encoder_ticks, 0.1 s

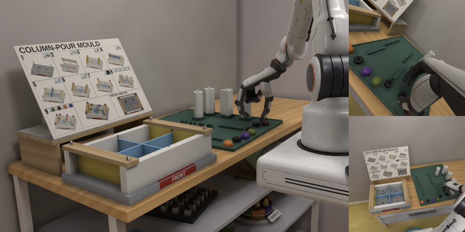R joints 57 24 112 40 53 -125, 454 -359 63, 1 2 -100, 97 24 1, 47, tips 22 32 177, 34 100 179, 9 100 178, -14 57 94, -31 55 84. Torso joints 572. Base. Camera -218 1007 426, 60 -77 -23, -79 -61 -4
2700,2320,3322,2508,2654,624,47,22,32,177,34,100,179,9,100,178,-14,57,94,-31,55,84,572,0,0,2048

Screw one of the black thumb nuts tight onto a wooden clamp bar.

2711,2334,3306,2513,2641,626,47,22,32,177,34,100,179,9,100,178,-14,57,93,-30,55,84,572,0,0,2048
